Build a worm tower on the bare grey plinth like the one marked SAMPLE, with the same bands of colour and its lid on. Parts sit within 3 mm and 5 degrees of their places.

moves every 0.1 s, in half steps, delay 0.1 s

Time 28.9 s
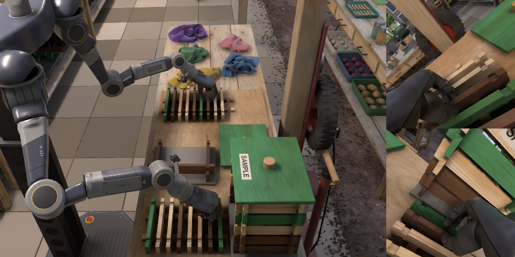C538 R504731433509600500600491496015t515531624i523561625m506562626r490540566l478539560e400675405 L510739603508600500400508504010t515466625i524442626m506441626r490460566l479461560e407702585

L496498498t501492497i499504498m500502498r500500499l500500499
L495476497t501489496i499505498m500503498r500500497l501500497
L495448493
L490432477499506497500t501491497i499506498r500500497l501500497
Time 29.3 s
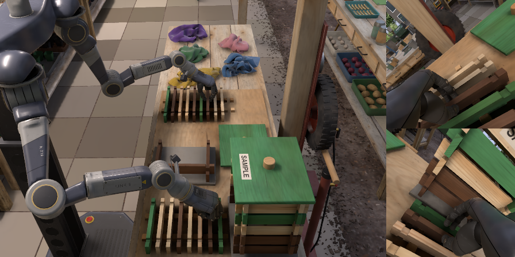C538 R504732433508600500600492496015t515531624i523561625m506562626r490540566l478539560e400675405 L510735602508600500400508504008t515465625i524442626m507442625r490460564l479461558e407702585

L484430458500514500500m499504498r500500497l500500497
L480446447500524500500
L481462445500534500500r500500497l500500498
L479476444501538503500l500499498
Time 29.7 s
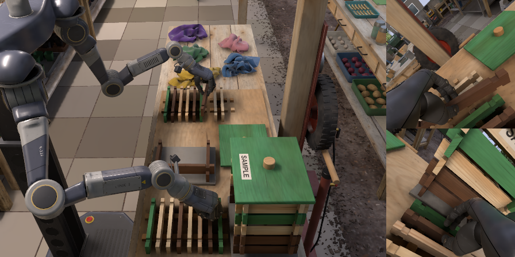C538 R504731433509600500600491496015t515531624i523561625m506562626r490540566l478539560e400675404 L507723592509600499402509518008t515465624i524443626m506442625r490460560l479461555e407702585

L479480444501538503500r500499497l500499498
L478486443500538500500
L479488441500536500500
L478492439499536502500r499499499l500499499
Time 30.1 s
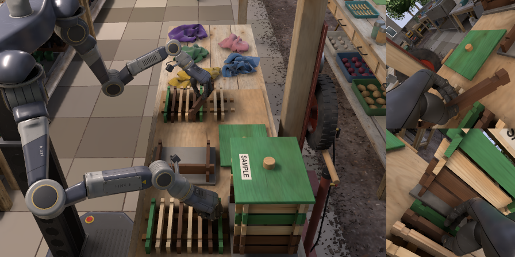C538 R504731433508600500600492496015t515531624i523561625m506562626r490540566l478539560e400675405 L502719580507600498411508545008t515465624i524443626m506442625r490459557l479460552e408702585

L478492439499538502500
L479494441500538500500
L479496441500536500500r500499499l500499499
L478500439499536502500
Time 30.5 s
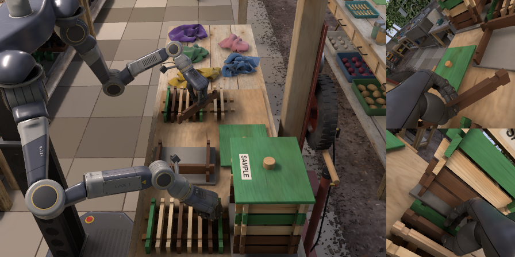C538 R504731433508600500600492496015t515531624i523561625m506562626r490540566l478539560e400675405 L498718566506600496428507569008t515465624i524443626m506442625r490458557l478459552e409701585

L478500439499538502500
L479502441500538500500
L479504441500536500500
L477504441500536500500
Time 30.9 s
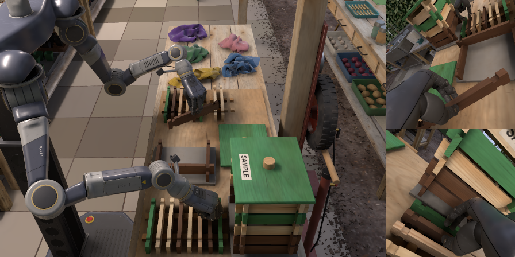C538 R504731433508600500600492496015t515531624i523561625m506562626r490540566l478539560e400675405 L494718554504600495447506585008t515465624i524443626m506442625r490458556l478458551e412701584

L477504441500538500500e522490505
L477504441499538502500
L479506441499536502500
L480508440500536500500
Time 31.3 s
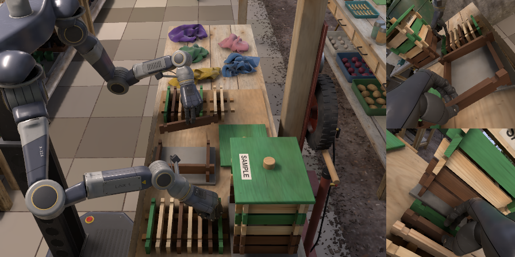C538 R504731433508600500600492496015t515531624i523561625m506562626r490540566l478539560e400675405 L488719538501600495477506597008t515465624i524443626m506442625r490458556l478458551e416699584

L479508441500536500500
L479508441500530500500
L480508447500524500500
L486504470
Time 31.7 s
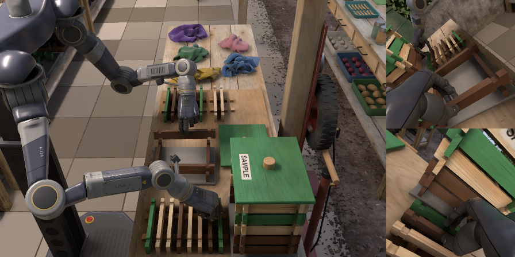C538 R504731433508600500600492496015t515531624i523561625m506562626r490540566l478539560e400675404 L484722525500600495502505600008t515465624i524443626m506442625r490458556l478458551e421697582

L493500492
hold
hold
hold
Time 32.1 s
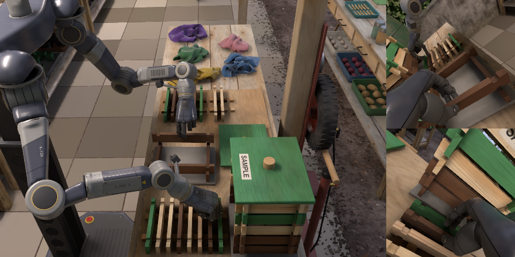C538 R504731433508600500600492496015t515531624i523561625m506562626r490540566l478539560e400675404 L483722522500600495505505600008t515465624i524443626m506442625r490458556l478458551e422696580

hold
hold
L498498504
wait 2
L499498502500502500500
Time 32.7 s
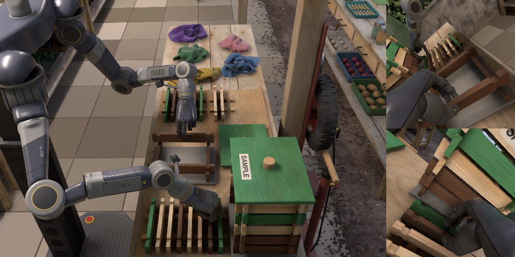C538 R504731433508600500600492496015t515531624i523561625m506562626r490540566l478539560e400675404 L483722522500600495505505600008t515465624i524443626m506442625r490458556l478458551e422696581

hold
L497504501500498500500
L500516500500496500500
L500522500499496502500
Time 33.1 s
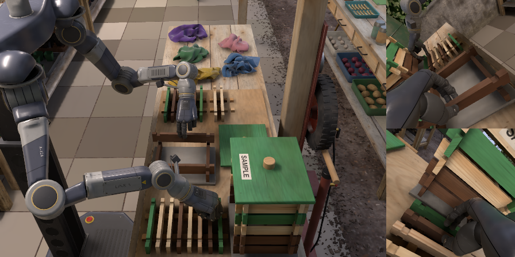C538 R504731433508600500600492496015t515531624i523561625m506562626r490540566l478539560e400675404 L483723522499600495505505600008t515465624i524443626m506442625r490458556l478458551e422696580

L497524501
L499520502
L499516502
L497510501
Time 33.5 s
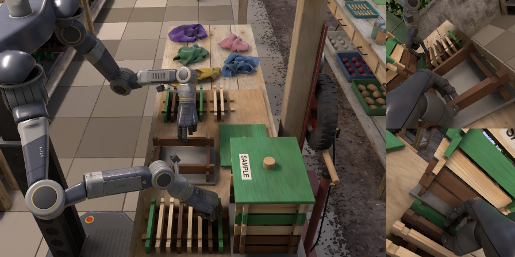C538 R504731433508600500600492496015t515531624i523561625m506562626r490540566l478539560e400675404 L484728522498600495503506600008t515465624i524443626m506442625r490458556l478458551e421697580

hold
hold
R502508501 Lt502493498i499504499m500503499
R504520502498498499500 L499498502t501498500i500502500m500501500
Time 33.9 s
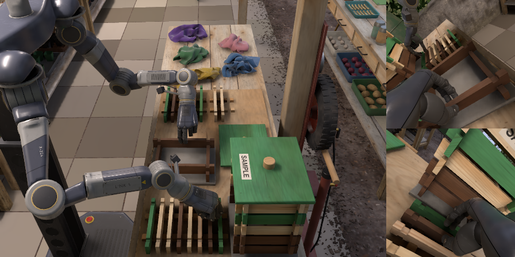C538 R504731433509600500600491496015t515531624i523561625m506562626r490540566l478539560e400675404 L484729522499600495503506600008t515465624i524443626m506442625r490458556l478458551e420697580

R501524503 Lt500501500i500499500m500499500
R498522504 L499496502t500502500i500498500m500498500
R498520504 L496482503t500503500i500496500m500496500
R497518501t500504500i500496500m500495500 L497470505501498498500t500504500i500496500m500495500
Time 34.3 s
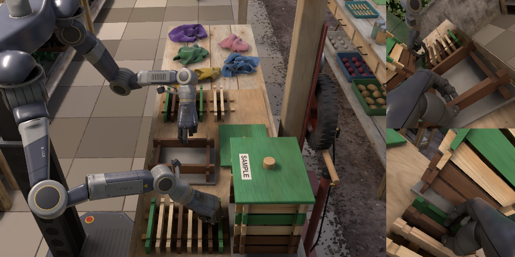C538 R505736433509600499600491497015t515531624i523561625m506562626r490540566l478539560e401677406 L484729522499600495504505600012t515467625i524441626m506441625r490458556l478458551e421697580

R498510499i500495500 L502472526501484498500i500495500r500500503l501502504
Rt500504500i500495500m500495500 L504482549500470500500t500499499i500499499m500501500r500501504l500501503
R496502500t500501500i500499500m500499500 L504492561498466499500r500502507l501502505
R496498500t500505499i500498499m500498499r500500499l500500499 L506498562498466499500t500498500r500500504l500501503
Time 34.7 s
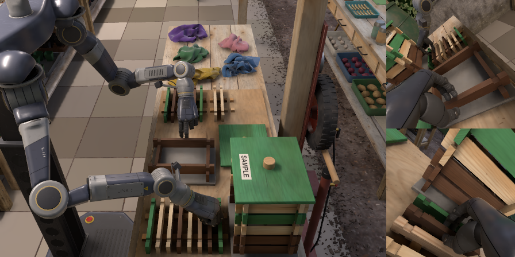C538 R505739433509600499600491497010t515534625i524558626m506558626r490540566l478539560e401678407 L484724528500600495492505600019t515470625i524437626m506436625r490458559l478459554e418699581

R496476503t501509497i499496498m500496497r500500497l501500497 L506502562500464500500i500501500r500500504l500500503
R498452508e506480488 L504504561500464500500r500500502l500500502
R499432531t501509497i499495498m500495498r500500497l501501497e515476488 L504504561501466498500r500500502
R500424556r500500497e527480496 L504506561501466498500r500500502l501500501
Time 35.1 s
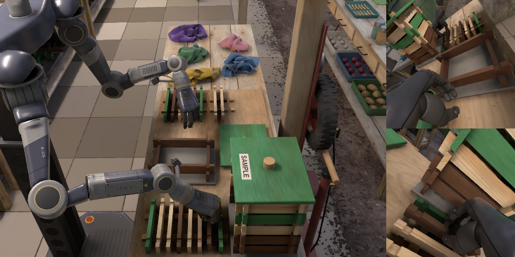C538 R505734434509600499600491497008t515535624i523558625m506558625r490540564l479539557e401676406 L486724542502600494465506593015t515468624i524438625m506439625r490459564l478460557e409702582

R501432577r500500497l500500498e539488507 L506506562500464500500l501500501
R501444589501502503500r500500497l500500498e548492516 L506506562500464500500r500501501
R500454595e555492524 L506508562500466500500l500501501
R499462597i499496499r500501497l500501498e559494530 L506508562501466498500
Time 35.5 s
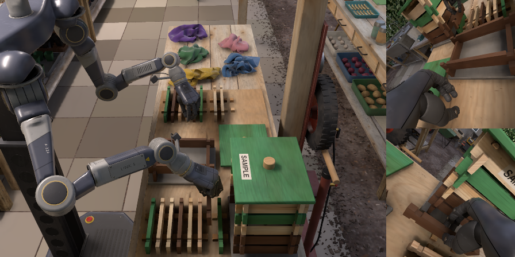C538 R505719449508600500600492497008t515535624i524557625m507557625r490540560l479540554e408673407 L488725555504600495441506580015t515468625i524438625m506439625r490459566l479460559e402704581

R500470599e561496539 L505506559501464498500
R501476602499502502500e566494546 L503506558499464497500
R501484602r500501498l500501498e564494554 L504508561499466497500
R500492604e560496558 L504510561500466500500
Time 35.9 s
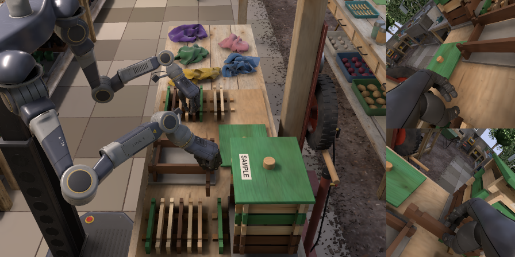C538 R506712471507600499600493496008t515535624i523558625m507557625r490541558l478541552e422672415 L490727569506600496421507561015t515468625i524438625m506439625r490460566l478461559e397706579

R500500604502500501500e556498565 L507508560500464500500
R500510599r499502499e550500569 L506508557500464500500
R499518588500500500500e539500563 L505508559501464498500
R498522569 L505508559501466498500
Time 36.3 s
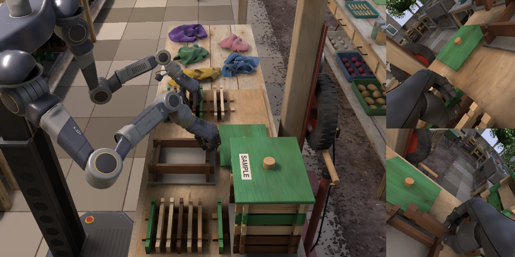C538 R506713494506600499600494495008t515535624i523558625m507557625r490542556l478542551e434671429 L491729582507600497408507537015t515468625i524438625m506439625r490460566l478461559e395706577

R497514537 L505510559500466500500
R497504510 L505510559500466500500
L506508557501474498500
L505508555501482498500
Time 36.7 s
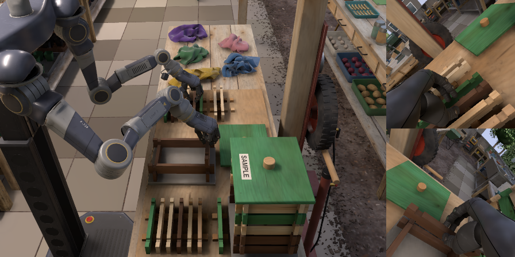C538 R506716504506600499600494495008t515535624i523558625m507557625r490543556l478542551e438672436 L493732596508600499401508512015t515468625i524438625m506439625r490460566l478461559e394706577

L501504532
hold
L498498499
hold
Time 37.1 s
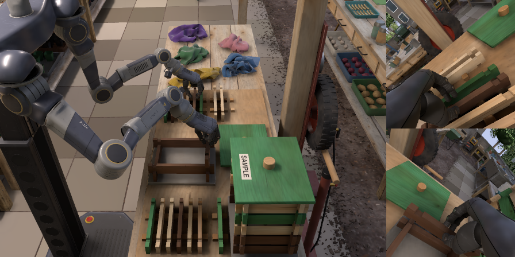C538 R506716504506600499600494495008t515535624i523558625m507557625r490543556l478542551e438672436 L494733604508600499400508504015t515468625i524438625m506439625r490460566l478461559e396706578

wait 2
R496498498 L497498496
R496498495
L497498496
hold
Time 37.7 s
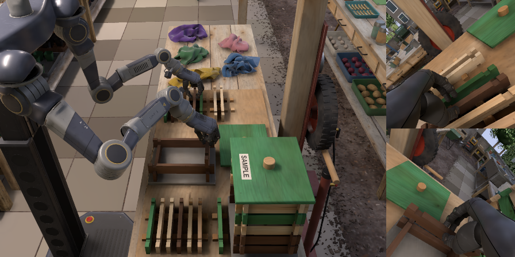C538 R506716503506600499600494495008t515535624i523558625m507557625r490543556l478542551e437672436 L494733603508600500400508504015t515468625i524438625m506439625r490460566l478461559e396706578

hold
hold
R502502501501498503500
R504508502502496505500
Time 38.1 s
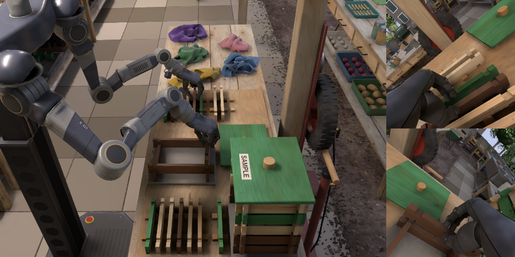C538 R506716503506600499600494495008t515535624i523558625m507557625r490543556l478542551e437672435 L494733603508600500400508504015t515468625i524438625m506439625r490460566l478461559e395706578

R501512503
R498518499
R496520498
R496518498
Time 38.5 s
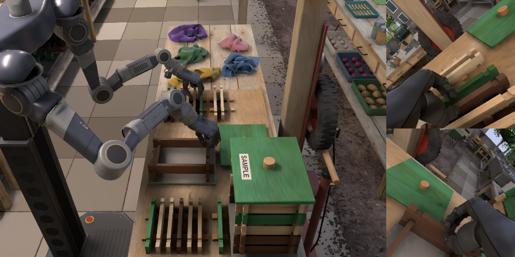C538 R507720504503600500600497497008t515535624i523558625m507557625r490543556l478542551e437673436 L494733603508600500400508504015t515468625i524438625m506439625r490460566l478461559e395706578

R498514499
R498510499
R498506499
hold
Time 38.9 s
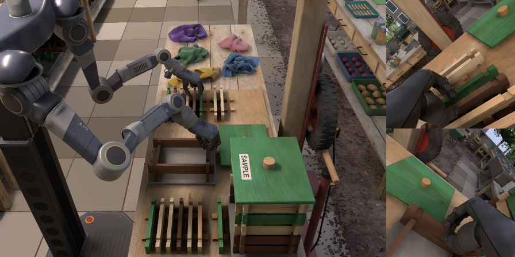C538 R506723504503600500600497497008t515535624i523558625m507557625r490543556l478542551e436674437 L494733603508600500400508504015t515468625i524438625m506439625r490460566l478461559e395706578

hold
Rt500504499i500498499m500498499
R498498499t500499500i500499500m500499500
Rt500499500i500502500m500502500
R496496498t500498500i500503500m500503500
R496482498t500497500i500504500m500504500
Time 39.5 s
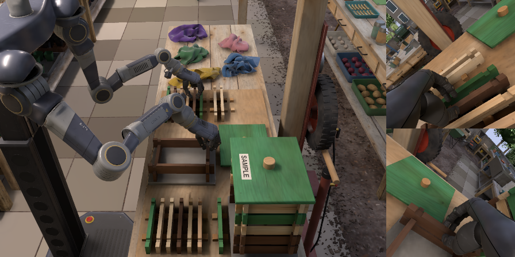C538 R507723504503600500600497497011t515533624i523559625m507559625r490543556l478542551e436674437 L494733603508600500400508504015t515468625i524438625m506439625r490460566l478461559e395706578

R496470491t500496500i500505500m500506500r500499502l500499501e506486489
R485474460r501496503l501497503e487492464
R470486428t500502500i500499500m500499500r500499505l501498505e462506439
R462498408r500499504e442514429
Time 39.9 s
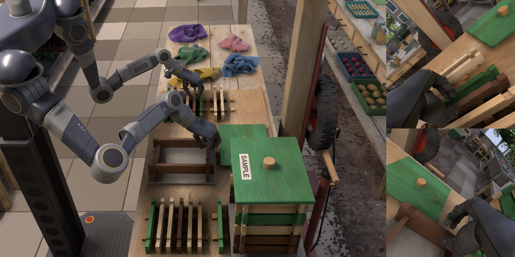C538 R504718498504600500600496497020t515529624i523564625m507565625r490540558l478539553e435673433 L494733603508600500400508504015t515468625i524438625m506439625r490460566l478461559e395706578

R461504401501500498500t500502500m500498500r500501505e431514428
R461508401499500497500l500500502e422512433
R462514404r500500503e419510440
R462518404499500497500r500500502l500500502e415506447
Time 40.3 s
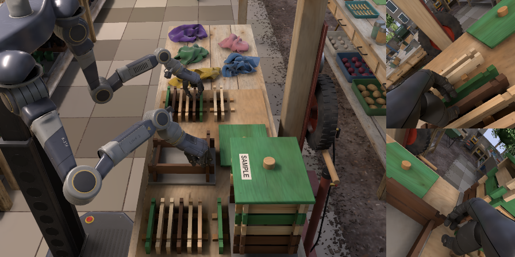C538 R496719476505600500600495497015t515532624i523562625m507562625r490541564l478539557e420676417 L494733603508600500400509504015t515468625i524438625m506439625r490460566l478461559e396706578

R462520404e410502451
R462520404r500499501l501500502e412496456
R462524404501500498500r500499501e413492464
R464528405499500497500e417486468
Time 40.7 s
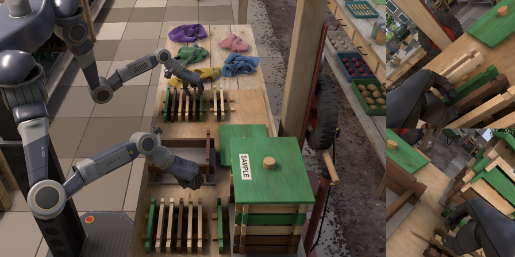C538 R489723458507600500600493497015t515532624i523562625m507562625r490541565l478539558e400677406 L494733603508600500400508504015t515468625i524438625m506439625r490460566l478461559e396706578

R465530407e425482475
R469534421e441484483
R475534440e458488489
R485520468e479492493
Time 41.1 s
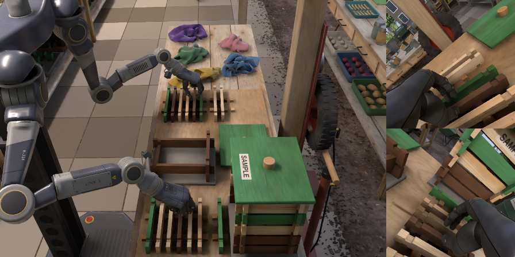C538 R481732436508600500600492497015t515532624i523561625m507562625r490540566l479539559e383674400 L494733603508600500400508504015t515468625i524438625m506439625r490460566l478461559e396706578

R496506491e495496497
Re502502501
hold
R497500501
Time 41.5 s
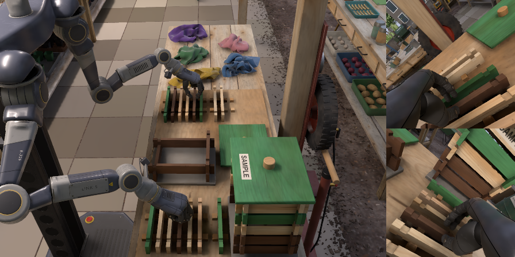C538 R481733433508600500600492497015t515532624i523561625m507562625r490540566l479539559e380673400 L494733603508600500400508504015t515468625i524438625m506439625r490460566l478461559e396706578

R499512502501500498500
R501524503
R499524502
R497518501t500504500i500496500m500495500
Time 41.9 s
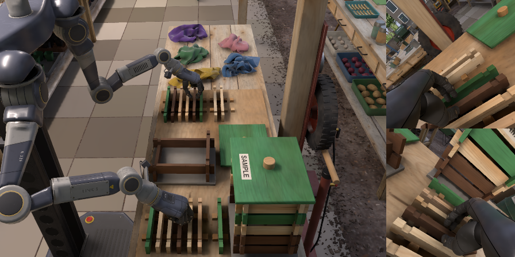C538 R481737433509600500600491497015t515532624i523561625m507562625r490540566l479539559e380675401 L494733603508600500400508504015t515468625i524438625m506439625r490460566l478461559e396706578

R499510502i500495500
Rt500504500i500495500m500494500
R496502503t500501500i500499500m500499500
R496498503t500506498i500498499m499498498r500500499l500500499
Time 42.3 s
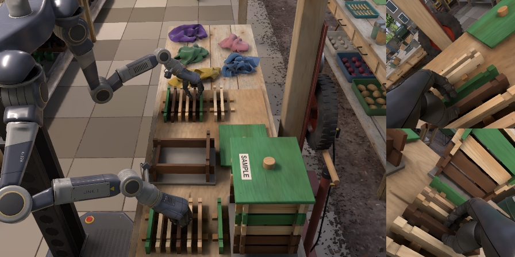C538 R481739434509600500600491497009t515534625i524558626m507558626r490540566l479539559e379676402 L494733603508600500400508504015t515468625i524438625m506439625r490460566l478461559e396706578

R495476504t501510497i499496498m499496498r500500497l500500497e505488491
R494448511t501509497e505480487
R489428535i499495498m500495498r500500497l501501497e507486490
R479424561500502500500r500500497e513496498
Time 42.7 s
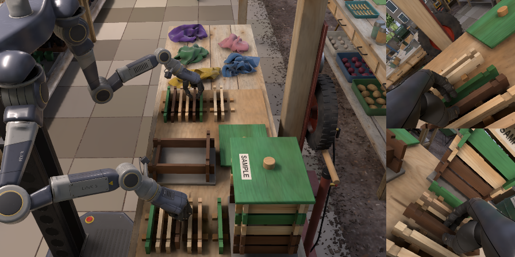C538 R480731436509600500600491497008t515535624i524558625m506558626r490540563l479539557e380674400 L494733603508600500400508504015t515468625i524438625m506439625r490460566l478461559e396706578

R474434581r500500497l501501498
R471444591499502502500r500500497l500500498
R470456597
R469464599i499496499r500501497l500500498e556526527
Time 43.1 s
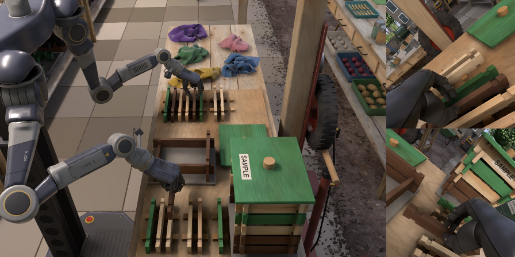C538 R475717454508600500600492496008t515535624i524558625m506558625r490540560l479540554e384676402 L494733603508600500400508504015t515468625i524438625m506439625r490460566l478461559e396706578

R468472601501500503500e564526533
R465478601e570532548
R465486601499502502500r499501499l500501499e571536558
R466494604e572534569
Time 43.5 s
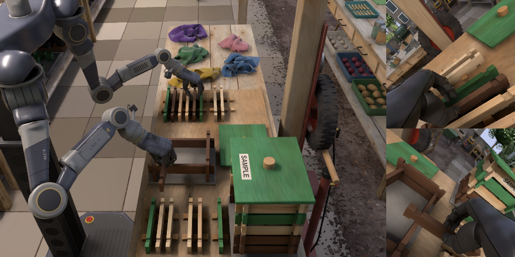C538 R468712476507600500600493495008t515535624i523558625m506558625r490541557l479540552e397683410 L494733603508600500400508504015t515468625i524438625m506439625r490460566l478461559e396706578

R466502604e566532577
R465512601501500503500t500509498r500501499l500501499e555530581
R470520588e541524573
R476522571e528518560
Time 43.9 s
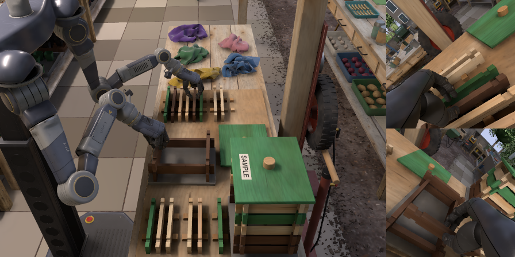C538 R460713499505600500600495494008t515535624i523558625m506558625r490542556l478542551e411690427 L494733603508600500400508504015t515468625i524438625m506439625r490460566l478461559e396706578

R486514540
R494504512
hold
hold
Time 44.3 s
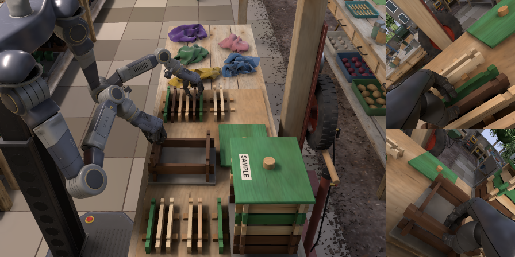C538 R458716507505600500600495494008t515535625i523558625m506558625r490542556l478542551e415692435 L494733603508600500400508504015t515468625i524438625m506439625r490460566l478461559e396706578

R498502495501498503500
R501506494503496506500
R500514496
R499518497
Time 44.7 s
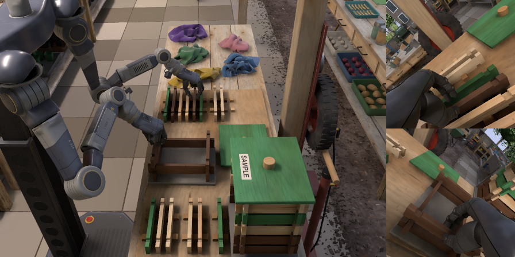C538 R458717506503600501600497496008t515535625i523558625m506558625r490542556l478542551e414692434 L494733603508600500400508504015t515468625i524438625m506439625r490460566l478461559e396706578

R498520499
R496518500
R496514498
R498512499
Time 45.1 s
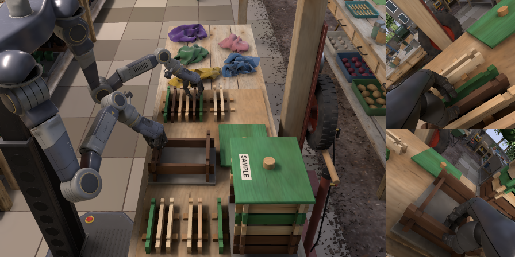C538 R458722506502600501600498496008t515535625i523558625m506558625r490542556l478542551e412693433 L494733603508600500400508504015t515468625i524438625m506439625r490460566l478461559e396706578

hold
R498500499
hold
hold
Rt500505498i500498499m500498499 L499514497500498500500
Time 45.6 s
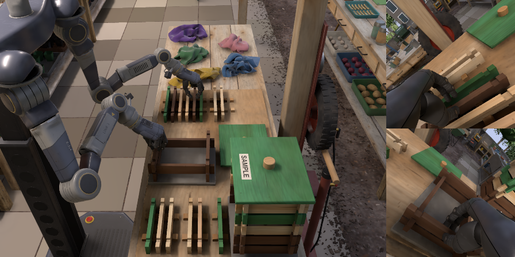C538 R458723506503600501600498496008t515535625i523558625m506558625r490542556l478542551e411693432 L494733603508600500400508504015t515468625i524438625m506439625r490460566l478461559e396706578

R498498499t501500500i500499500m500499500 L499528497
Rt500498500i500502500m500501500 L497528496
R498496499t500497500i500503500m500503500 L496520498t500495500i500504500m500503500
R498484499t500497500i500504500m500504500 L497510501m500504500
